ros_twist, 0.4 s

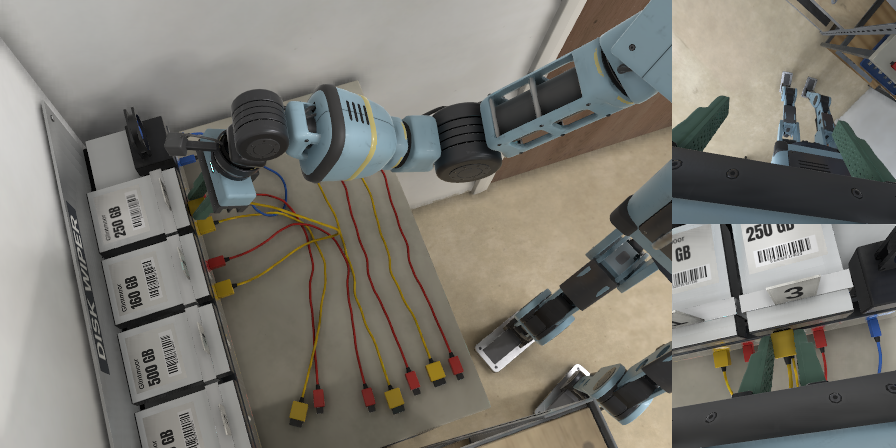R 508 -590 122, 51 -22 -83, -38 -92 0, 23. L 289 201 385, 0 -1 -100, 0 -100 1, 110. Camera 599 -167 1030, -23 -27 -93, -75 66 0

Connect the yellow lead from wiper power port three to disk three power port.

right_twist: {linear: {x: 0.015, y: -0.006, z: -0.002}, angular: {x: 0.00, y: 0.00, z: 0.00}}
right_gripper: {position: 0.000}
left_twist: {linear: {x: 0.000, y: 0.000, z: 0.000}, angular: {x: 0.00, y: 0.00, z: 0.00}}
left_gripper: {position: 0.110}
